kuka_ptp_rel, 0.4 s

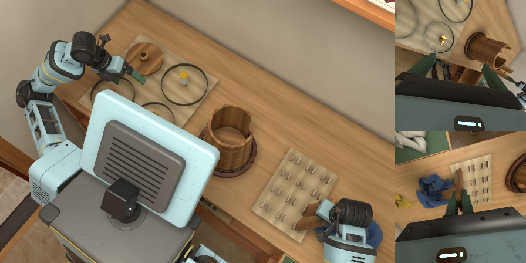R joints 124 82 -94 105 -79 103 -155, 381 -469 1133, 0 8 -100, 0 100 8, 10. L joints 77 66 -24 118 105 -102 71, 392 309 1217, 25 -42 -87, 26 -84 48, 110. Torso joints 492. Base. Camera 22 -234 2292, 30 21 -93, 57 -82 0

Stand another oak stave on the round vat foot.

R: PTP_REL {A1 3.48, A2 -8.45, A3 -5.32, A4 1.26, A5 1.99, A6 -5.32, A7 25.59}
R: GRIP(0.0)
L: PTP_REL {A1 -0.05, A2 0.03, A3 0.02, A4 0.09, A5 0.02, A6 0.03, A7 0.06}
